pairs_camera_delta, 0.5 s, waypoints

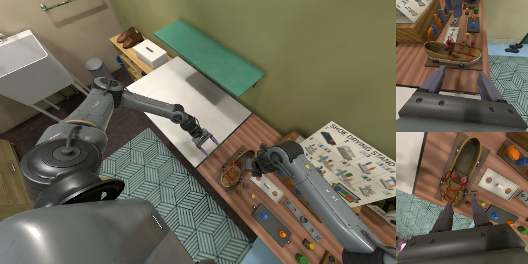R 262 191 676, 1 41 91, 99 15 -7, 43. L 79 97 759, 63 69 35, -71 70 -9, 75. Base. Camera 922, 0 -41 -91

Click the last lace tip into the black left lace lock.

R: position x=+0 y=+6 z=-9 rotation rx=+0.0 ry=-0.5 rz=+0.2 grip=+32 | L: position x=+0 y=+0 z=+1 rotation rx=+0.0 ry=-0.1 rz=+0.0 | base forward=+0 left=+0 turn_left=+0.0
